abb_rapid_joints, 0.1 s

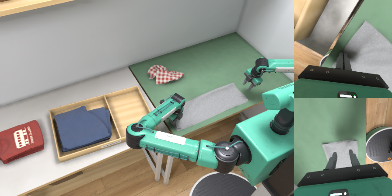R joints 108 68 -115 122 -95 73 -36, 503 -332 883, 14 3 -99, -99 0 -14, 40. L joints 85 49 -102 114 80 -77 91, 509 211 794, 0 0 -100, 41 -91 0, 2. Torso joints 556. Base. Camera -262 820 2166, 57 -30 -76, -45 -90 3
T_ROB_R: MoveAbsJ [108.1,67.8,-115.5,121.9,-94.7,72.7,-36.3], vmax, fine, tool0;
T_ROB_R: g_MoveTo 39.9;
T_ROB_L: MoveAbsJ [85.2,48.6,-102.0,114.4,80.5,-76.9,91.0], vmax, fine, tool0;
T_ROB_L: g_MoveTo 1.8;
Set_torso [556.5];
Set_base [0.0,0.0,0.0];

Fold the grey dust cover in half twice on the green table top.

T_ROB_L: MoveAbsJ [85.2,49.0,-102.0,115.2,80.3,-77.1,91.4], vmax, fine, tool0;
T_ROB_L: g_MoveTo 0.8;
